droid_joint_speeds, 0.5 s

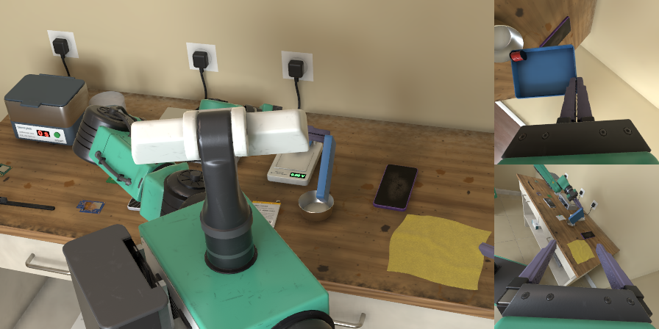R joints 49 48 -15 109 120 -85 126, 450 -83 343, 0 92 -39, 95 12 30, 80. L joints 73 108 -108 95 16 36 11, 466 466 178, 86 -37 -34, 49 51 70, 2. Torso joints 737. Camera -232 -732 1159, 32 73 -60, 89 -45 -8

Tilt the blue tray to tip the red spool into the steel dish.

[0.00, 0.00, 0.00, 0.00, 0.00, 0.00, 0.00, 0.00, 0.20, -0.09, -0.54, -0.25, 0.71, 0.67, -0.54, 1.00, 0.000]
